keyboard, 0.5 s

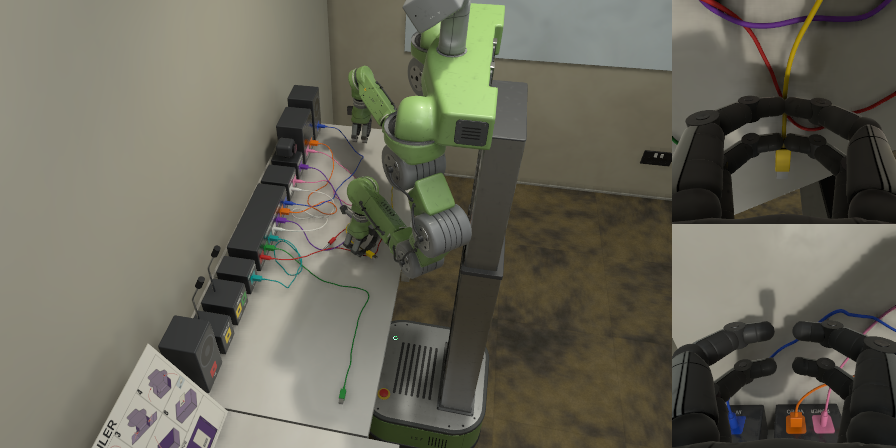R 44 1324 1823, 0 100 0, -23 0 -97, 14, tips 19 -15 131, 18 15 131, -18 15 131, -18 -15 131. L 25 1371 1296, -3 100 3, 73 0 68, 0, tips 18 6 132, 18 -6 132, -18 -8 131, -18 8 131. Base. Camera 2249, -3 70 72, 100 4 0

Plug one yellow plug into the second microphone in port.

L> a54 r48 s51 q25 thumb 0 -4 -4 index 0 6 -6 middle 0 6 -5 ring 0 -6 -5
